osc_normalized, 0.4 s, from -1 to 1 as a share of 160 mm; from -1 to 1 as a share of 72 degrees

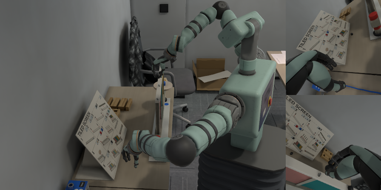R 462 -101 382, 0 1 -100, 99 13 0, 11, tips 12 31 105, 18 56 107, 4 54 108. L 361 357 201, 0 0 -100, -92 38 0, 41, tips 13 -13 105, 18 -66 106, 4 -66 105. Base. Camera -253 1272 1146, 44 -75 -49, -87 -49 -4

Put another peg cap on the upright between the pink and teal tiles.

[-0.002, -0.013, 0.002, -0.001, 0.001, 0.007, 1.00, 0.000, 0.000, 0.000, 0.000, 0.000, 0.000, 0.000, 0.000, 0.000, 0.000, -0.010, 0.003, 0.000, 0.000, 0.000, 0.00, 0.000, 0.000, 0.000, 0.000, 0.000, 0.000, 0.000, 0.000, 0.000, 0.001, 0.015, -0.007]
